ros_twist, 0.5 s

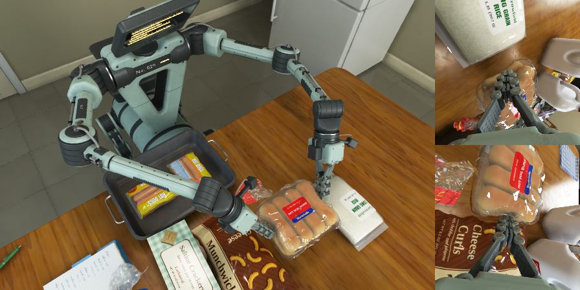R 788 -38 116, 40 50 -77, 90 -7 42, 0. L 798 156 121, 49 -28 -82, 85 -7 53, 0. Camera 949 -319 881, -49 35 -80, 58 81 1

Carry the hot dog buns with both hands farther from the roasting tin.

right_twist: {linear: {x: -0.004, y: 0.000, z: 0.023}, angular: {x: 0.00, y: 0.00, z: 0.00}}
right_gripper: {position: 0.000}
left_twist: {linear: {x: -0.002, y: -0.001, z: 0.023}, angular: {x: 0.00, y: 0.00, z: 0.00}}
left_gripper: {position: 0.000}
